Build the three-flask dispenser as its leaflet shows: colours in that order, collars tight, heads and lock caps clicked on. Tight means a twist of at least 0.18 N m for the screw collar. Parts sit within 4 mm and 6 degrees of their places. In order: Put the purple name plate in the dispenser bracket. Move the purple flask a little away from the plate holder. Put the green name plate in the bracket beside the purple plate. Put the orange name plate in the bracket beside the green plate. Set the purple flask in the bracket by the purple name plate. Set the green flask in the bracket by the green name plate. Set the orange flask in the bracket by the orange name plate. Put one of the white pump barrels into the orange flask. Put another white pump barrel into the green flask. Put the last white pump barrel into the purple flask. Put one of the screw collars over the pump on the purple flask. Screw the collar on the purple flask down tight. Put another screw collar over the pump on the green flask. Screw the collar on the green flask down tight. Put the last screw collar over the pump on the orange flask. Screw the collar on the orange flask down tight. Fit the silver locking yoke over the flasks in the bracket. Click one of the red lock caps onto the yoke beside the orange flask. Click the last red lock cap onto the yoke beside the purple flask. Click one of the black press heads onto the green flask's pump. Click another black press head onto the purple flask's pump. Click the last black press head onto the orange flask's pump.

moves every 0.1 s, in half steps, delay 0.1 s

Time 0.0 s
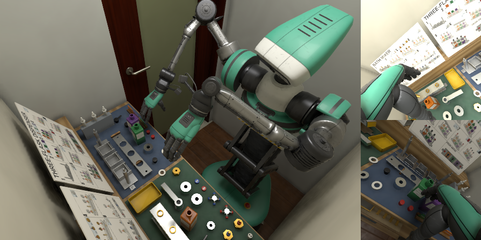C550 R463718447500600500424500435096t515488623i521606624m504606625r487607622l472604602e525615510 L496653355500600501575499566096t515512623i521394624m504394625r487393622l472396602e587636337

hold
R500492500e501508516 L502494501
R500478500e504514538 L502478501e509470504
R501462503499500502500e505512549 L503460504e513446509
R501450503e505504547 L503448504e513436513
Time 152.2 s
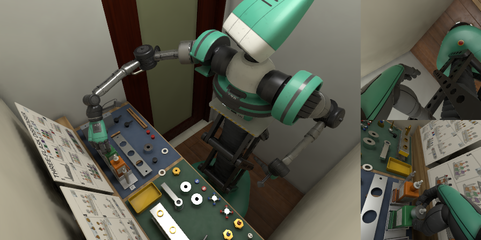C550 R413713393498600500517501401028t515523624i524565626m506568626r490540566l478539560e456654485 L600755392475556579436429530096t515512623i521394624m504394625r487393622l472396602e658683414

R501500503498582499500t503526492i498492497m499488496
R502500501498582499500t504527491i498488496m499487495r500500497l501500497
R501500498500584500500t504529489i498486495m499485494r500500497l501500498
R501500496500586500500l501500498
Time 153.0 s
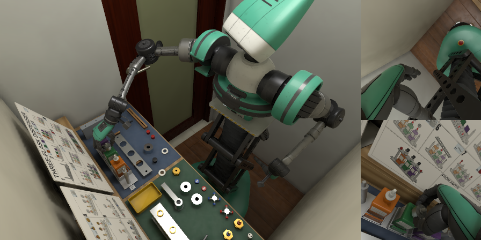C550 R413713393499600500406499465023t515528624i524566625m505566625r490540559l479539554e456654486 L600755392475556579436429530096t515512623i521394624m504394625r487393622l472396602e658683414

R499498497500610500500
R501498498500610500500
R500500500501610498500r499501499l500501499e505516395
R502500501501610498500
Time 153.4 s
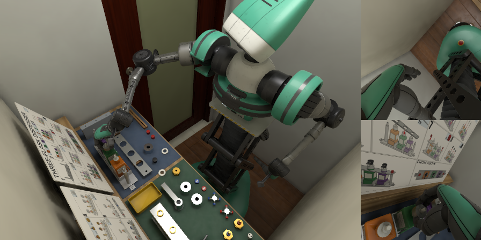C550 R413713393498600499406498534023t515528624i524566625m505566625r490541557l479540552e455658466 L600755392475556579436429530096t515512623i521394624m504394625r487393622l472396602e658683414

R502500501501598498500t502517495i498491498m500491497r500501500
R504500500501570498500t500503500i500498500m500498500r501500500l500499500
R504500501503526499500t500499500i500501500m500501500r501499500
R502500501503468499500t500499500i500502500m500501500r500499500
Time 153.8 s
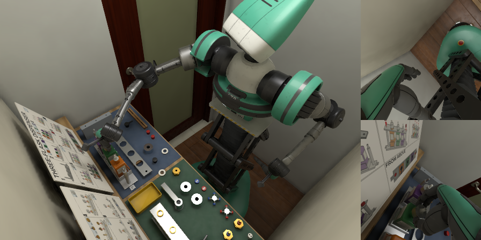C550 R413713393497600500442499581025t514526624i524566626m505567626r491541557l478541552e458660453 L600755392475556579436429530096t515512623i521394624m504394625r487393622l472396602e658683414

R501500503503424499500t501499499m500502499e482486570
R501500503502402501500t500498500i500502500m500503500
R501500503500394500500t500495500i500504500m500505500r500499502l501500502
R502500501501392498500m501504500r500501505l501499505
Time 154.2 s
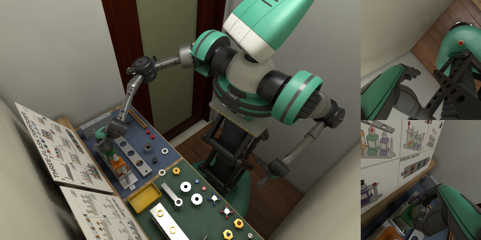C550 R413713393498600500407498538030t515524624i524569626m505570625r491540557l478540552e455657470 L600755392475556579436429530096t515512623i521394624m504394625r487393622l472396602e658683414

R500498500502392501500t500498500m501502500r500500505e501476594
R500498500500392500500m501500500r500499504
R500498500500394500500r500499503l500500502
R499500502500400500500l500500502
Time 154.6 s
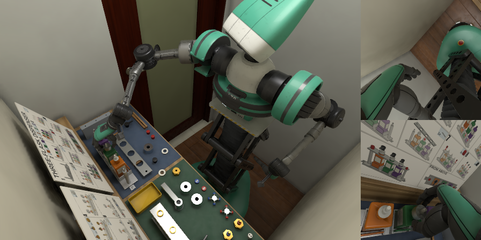C550 R413713393498600501408499460036t515521624i524572626m506572625r491540563l479539557e456653488 L600755392475556579436429530096t515512623i521394624m504394625r487393622l472396602e658683414

R498500499498408499500i499500500r499500502e505480532
R498498499498414499500l500500502
R496496499498418499500r500500502
R496498500500420500500t500503500i500495500m500496500r500501501
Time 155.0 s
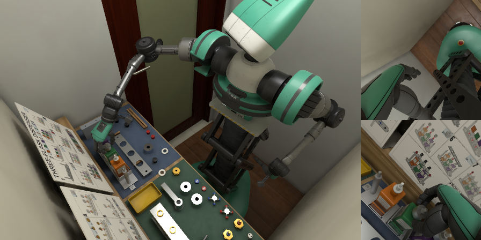C550 R413713393498600501454500411036t515521624i523572626m506572625r490539565l479539559e457650492 L600755392475556579436429530096t515512623i521394624m504394625r487393622l472396602e658683414

R498498499500420500500t500504500i500494500m500495500r500501501
R499498497500418500500i500494500m500495500
R501500498500428500500t500503500i500494500m500495500
R501500498498448499500t500499500i500499500m500495500
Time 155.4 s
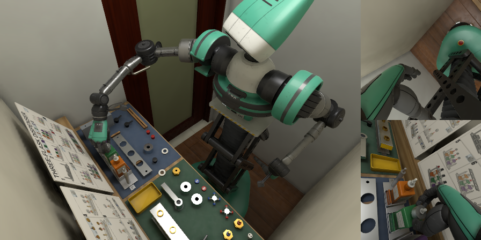C550 R413713393498600501516501401028t515524624i524566626m506567625r490540566l478539559e455654484 L600755392475556579436429530096t515512623i521394624m504394625r487393622l472396602e658683414

R500500500500470500500t501500500i500498500m500499500
Rt501513497i499494498m500496498r500500499l500500499
Rt502525493i499488496m500492496r500500497l501500497
Rt501523493
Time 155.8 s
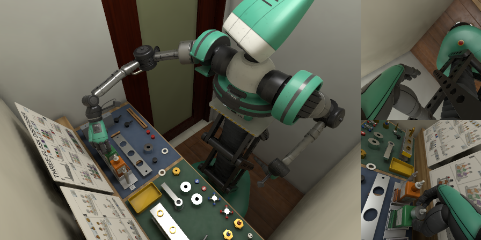C550 R413713393498600500529501404025t516525624i524565626m506565625r490540566l478539559e455655480 L600755392475556579436429530096t515512623i521394624m504394625r487393622l472396602e658683414

Rt501522493i498488496m499490496r500500497
R500498500500524500500t501522493i498487496r500500497l501500498
R500498500500560500500t501523493l501500498e505480549
R499498502500580500500m500489496r500500497l500500498
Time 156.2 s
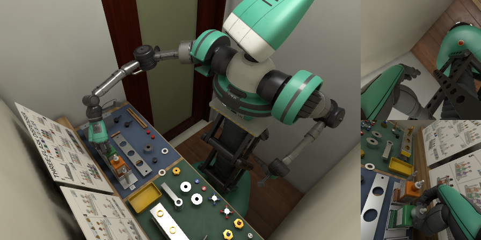C550 R413713393498600501516501401023t515526624i524564625m505565625r490540562l479539556e455653485 L600755392475556579436429530096t515512623i521394624m504394625r487393622l472396602e658683414

R501498503498582499500t503525492i497486496r500500497l500500498
R502500501498580499500t504529489i497484494m500486494l500500498
R500500500498578499500t505530489r500501497l500501498
R501500498498580499500l500501498
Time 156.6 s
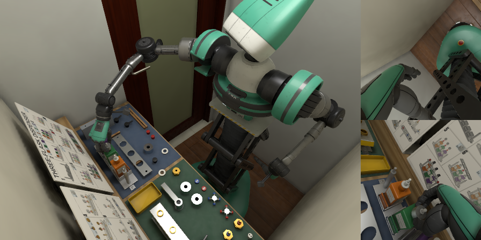C550 R413713393498600501458500409023t513527624i524564625m506565625r490540559l479539553e457650492 L600755392475556579436429530096t515512623i521394624m504394625r487393622l472396602e658683414

R500498500500584500500
R500498500500594500500
R498498499500604500500i497485495r499501499l500501499
R499500497500610500500
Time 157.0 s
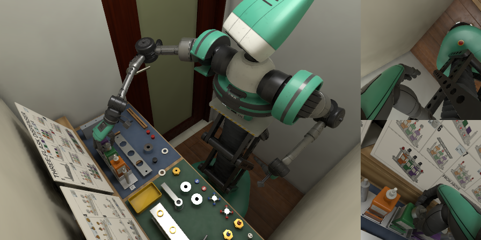C550 R413713393498600500412499453023t513526624i525563625m506565625r490541557l479540552e455652486 L600755392475556579436429530096t515512623i521394624m504394625r487393622l472396602e658683414

R499500497500610500500
R500500500500610500500t506530489r500502499e497518405
R500500500500610500500
R502500501501610498500
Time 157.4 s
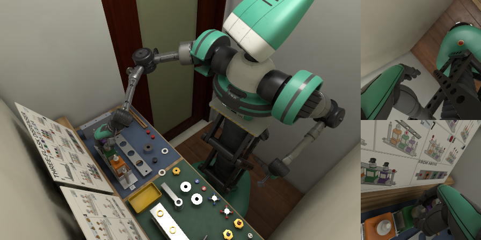C550 R413713393498600499405498531023t514527624i525564625m506565625r490542556l478541551e455656467 L600755392475556579436429530096t515512623i521394624m504394625r487393622l472396602e658683414

R503500499501602498500t504521493i497488496m500490496
R504500500501576498500t501506499i499497499m500497499r500499500e517504427
R504500501501536498500t500499500i500501500m500501500
R501498503503480499500t500499500i501501500
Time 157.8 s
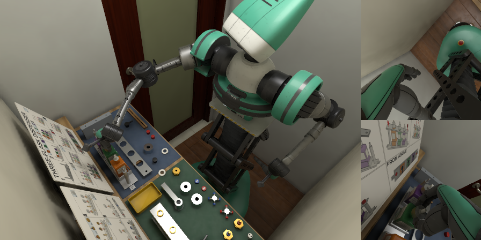C550 R413713393497600500441499581025t514525624i524564626m506565625r490543556l478541551e457658453 L600755392475556579436429530096t515512623i521394624m504394625r487393622l472396602e658683414

R500498500503432499500t500499500i500502500m500502500
R499500502502404501500t500499500i500502500m500502500
R501500503500394500500t500496500i500507500m500506500r500499502l500499501e485482601
R501500503500392500500i499506500m500506500r500499506l501497503
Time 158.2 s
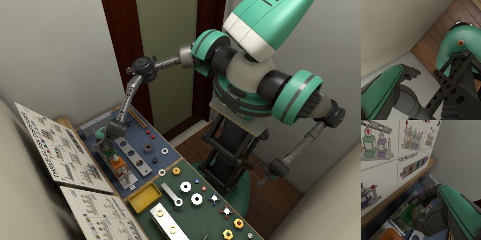C550 R413713393497600500409498542030t514523624i525567626m506568625r490542556l478541551e455656469 L600755392475556579436429530096t515512623i521394624m504394625r487393622l472396602e658683414

R502498501500392500500t501498500i499504500m500503500r500499505l501498505
R502500501502392501500
R500498500500392500500t501501500r500500502e509478574
R500500500500400500500t500501500r500500502l500501503
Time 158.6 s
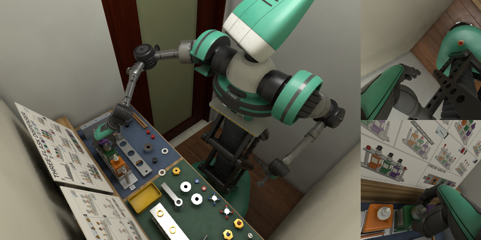C550 R413713393498600501411499455037t515521624i524572626m506572625r490541561l479539556e456652487 L600755392475556579436429530096t515512623i521394624m504394625r487393622l472396602e658683414

R498498499500406500500e506482534
R498500499501412498500r500500502l500500503
R496498499498418499500r500500502
R497498501498420499500t500502500i500496499m500498500r500499503
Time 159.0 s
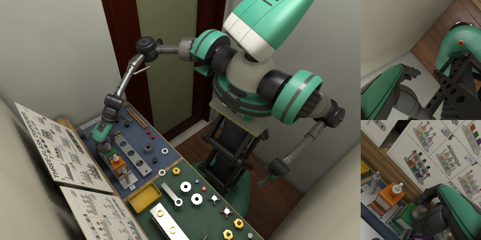C550 R413713393498600502451500413036t515521624i524572626m506572625r490541564l478539559e456650491 L600755392475556579436429530096t515512623i521394624m504394625r487393622l472396602e658683414

R497498501498420499500t500504500i500494499m500495500
R498498499500418500500t500504500i500494500
R501498498500424500500t500504500m500495500
R501500498500444500500t500499500i500501500m500495500e494506459
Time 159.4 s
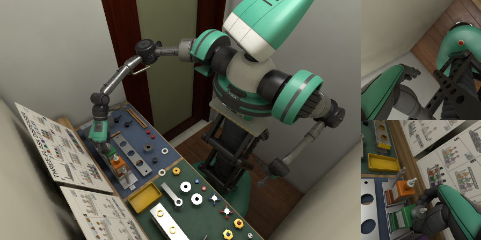C550 R413713393498600501507501400028t515524624i524567625m506568625r490540566l478539559e455653484 L600755392475556579436429530096t515512623i521394624m504394625r487393622l472396602e658683414

R500500500500484500500m500498500
R500500500500538500500t500511498i499494499m500497499r500501499
R499500502500574500500t502523493i498488497m500493496r500500497l501500497
R501498503497582501500t502525493i498487497m500491496
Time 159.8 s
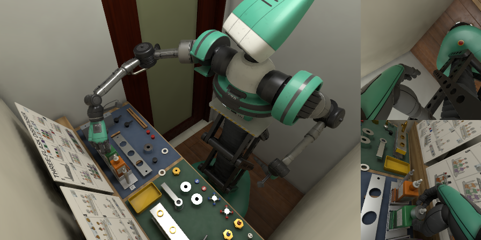C550 R413714393498600501504501400026t515525624i524566625m506566625r490540566l478539559e456651487 L600755392475556579436429530096t515512623i521394624m504394625r487393622l472396602e658683414

R502498501497580501500t504525492i498487496m500489495r500500497
R503500499498578499500t504527491i498485496m499487495r500500497l501500498
R501500496499580497500t504528490i498484495r500500497l501500498
R499500497500582500500r500500497l500500498
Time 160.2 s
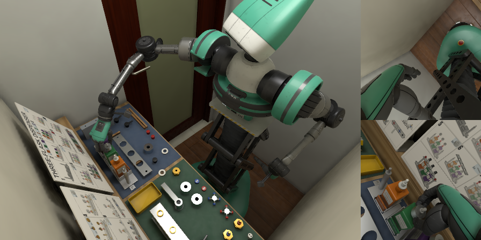C550 R413713393498600500448499415023t514527624i524566625m506565625r490540562l479539556e456649492 L600755392475556579436429530096t515512623i521394624m504394625r487393622l472396602e658683414

R498500499500592500500r500500497l500500498
R500500500498602499500
R500500500498608499500r500501498l500501498
R498500499500610500500e491514415
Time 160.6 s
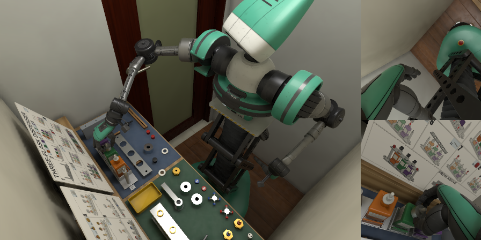C550 R413713393498600499403498477023t514527624i524566625m505565625r491540558l479540553e455653483 L600755392475556579436430530096t515512623i521394624m504394625r487393622l472396602e658683414

R501500498502610501500
R501498498503610499500r499501499l500501499
R502500501501610498500
R502500501501606498500t504523492i498487496m500490496e516514399
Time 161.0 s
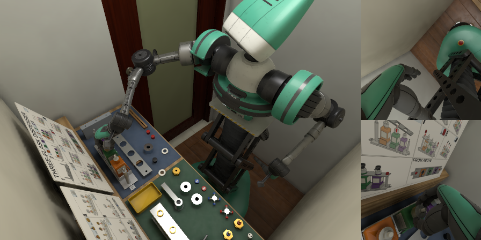C550 R413713393497600499416498554023t514527624i524566625m505565625r490541557l478541552e455656463 L600755392475556579436429530096t515512623i521394624m504394625r487393622l472396602e658683414

R504502501501582498500t501509498i499495499m500496499r501500500
R504500500501548498500t500499500i500501500m500501500l500499501
R502500501503490499500t500499500i500501500
R500500500502438501500t500499500i500502500m500502500
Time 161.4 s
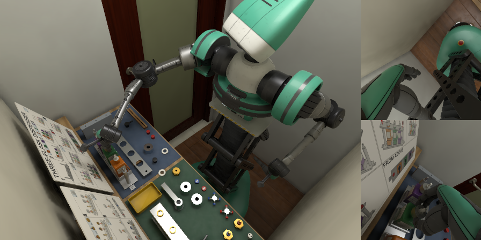C550 R413713393498600500438498578027t514525624i524567626m505567625r491541557l478540552e457657454 L600755392475556579436429530096t515512623i521394624m504394625r487393622l472396602e658683414

R501500503502408501500t500499500i500502500m500502500e482486587
R501500503501396498500t500496500i500505500m500505500r500499501
R499498502501392498500t501496500m500505500r499499504l501499502
R500500500500392500500t501497500i500502500m501503500l501499505e498478596
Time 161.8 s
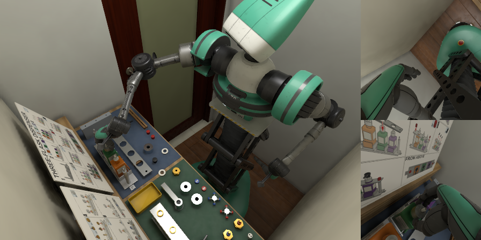C550 R413713393498600500404498526033t514523624i524571626m505570625r491541558l478540552e454655473 L600755392475556579436429530096t515512623i521394624m504394625r487393622l472396602e658683414

R502500501500392500500
R502498501500392500500r500501504
R499498502500398500500r500500504l500500503
R497500501500406500500r500501503l500500502e507480539
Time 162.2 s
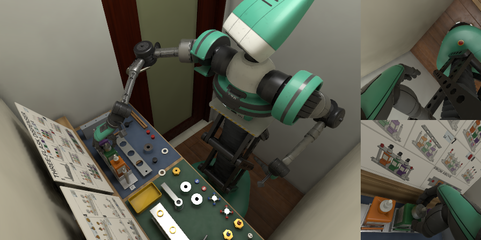C550 R413713393498600501414499449036t515521624i524572626m506572625r490540563l479539557e456651489 L600755392475556579436429530096t515512623i521394624m504394625r487393622l472396602e658683414

R498500499498414499500r500500502l500500502
R496496499498420499500t500501500
R496498499500422500500i500498500m500499500
R496498499500422500500t500505500i500494500m500495500
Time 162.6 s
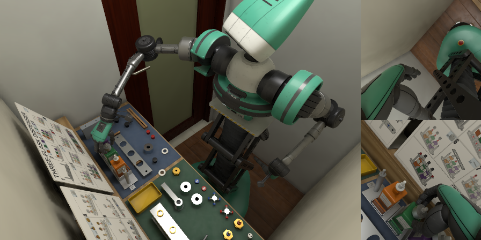C550 R413714393498600501460500408036t515521624i524572626m506572625r490541565l479539560e456649491 L600755392475556579436429530096t515512623i521394624m504394625r487393622l472396602e658683414

R498498499498418499500i500494500
R500498500498420499500t500504500i499493500m500495500
R501500498500438500500t500499500m500495500
R501500498500460500500i500499499m500498500
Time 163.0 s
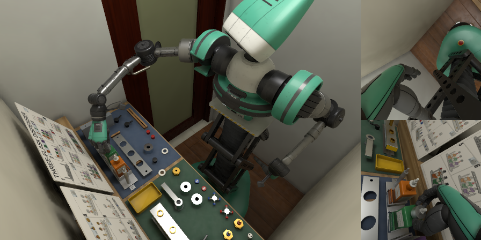C550 R413714393498600500516500401027t515524624i524566626m506567625r490540566l479539560e455653483 L600755392475556579436429530096t515512623i521394624m504394625r487393622l472396602e658683414

R500500500500480500500t501513497i499493498m500496498r500500499l500500499
Rt502526492i499489496m500492496r500500497l501500497e500496496
Rt503533489i498484495m499488495
R500498500t502530489m499488495r500500497
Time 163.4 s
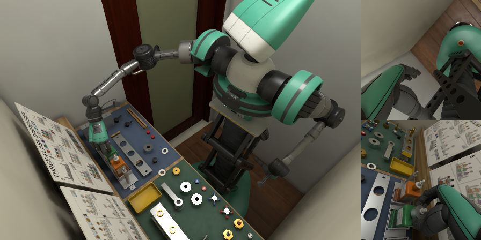C550 R413714393498600500529501404024t516526624i524565625m506565625r490541564l479539558e455653480 L600755392475556579436429530096t515512623i521394624m504394625r487393622l472396602e658683414

R500498500500510500500i497483494m500487494r500500497l501500497
R500498500500542500500
R499500502500574500500r500500497
R502500501500582500500t503529489r500500497l500500498
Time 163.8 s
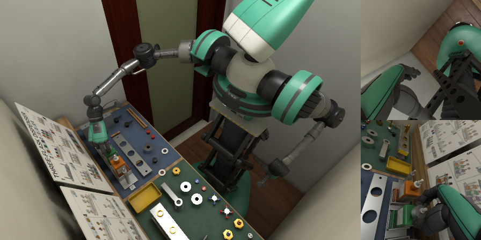C550 R413714393498600501508501400023t514527624i525564625m507566625r490540560l480539555e455651487 L600755392475556579436429530096t515512623i521394624m504394625r487393622l472396602e658683414

R502500501498580499500t504526491i497485495m499487495l500500498
R501500498498578499500t505529489i497483494m499486494r500501498
R501500498498578499500l500501499
R500500500500578500500r499501499l500501499
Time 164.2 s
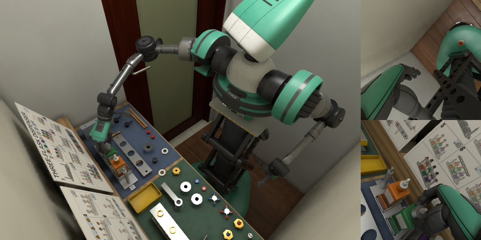C550 R413714393498600500452499412023t514527624i525564625m506566625r491541558l479539553e456649492 L600755392475556579436429530096t515512623i521394624m504394625r487393622l472396602e658683414

R500500500500586500500r499501499
R498500499500598500500
R498500499500606500500r500501499l500501499e488510436
R498500499500610500500
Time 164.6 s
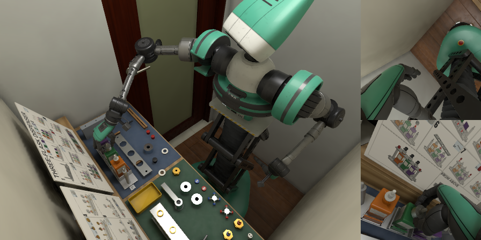C550 R413714393498600500408498460023t514527624i525564625m507566625r490542557l479540552e455651484 L600755392475556579436429530096t515512623i521394624m504394625r487393622l472396602e658683414

R500500500500610500500
R501500498500610500500
R500500500501610498500t506529489r500501499l500501500e507514396
R502500501501610498500
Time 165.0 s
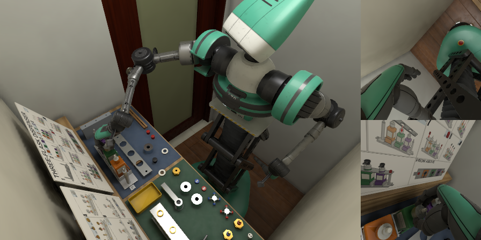C550 R413713393497600499408498538023t514527624i525564625m507566625r490542556l478541551e454655465 L600755392475556579436429530096t515512623i521394624m504394625r487393622l472396602e658683414

R504500501501594498500t503516496i498492498m499493498
R504500500501564498500t499500500i500499500m500500501r500499500l500499500
R502500501503514499500t499499500i500501500m500501500
R502500501503458499500t500499500i500501500m500502500
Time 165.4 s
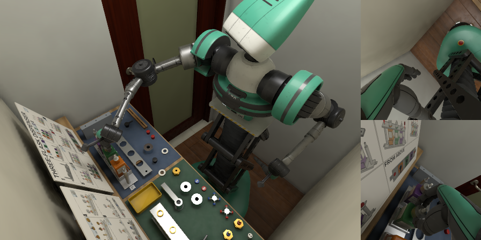C550 R413713393497600500441498581026t514525624i526565626m506567625r490542556l478541551e457657453 L600755392475556579436429530096t515512623i521394624m504394625r487393622l472396602e658683414

R501500503503418499500t500499499i500502499m500502499e481484574
R501500503502398501500t500498500i500503500m500503500
R501500503500392500500t500495500i499507500m500506500r500499504l500500502
R500498500501392498500t500497500i499505500m500504500r500499503l501499503
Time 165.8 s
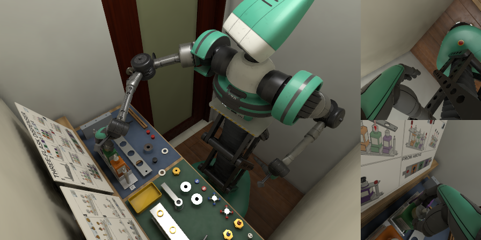C550 R413714393498600500403498525032t514523624i525569625m506570625r490541557l478541551e454654471 L600755392475556579436429530096t515512623i521394624m504394625r487393622l472396602e658683414

R500498500500392500500t501498500i499503500m500501500r500499507l501498504e503478593
R500500500500392500500t501500500m500499500l501499505
R500498500500396500500t501501500i499500500r500500503
R500500500500402500500r500500502l500500503
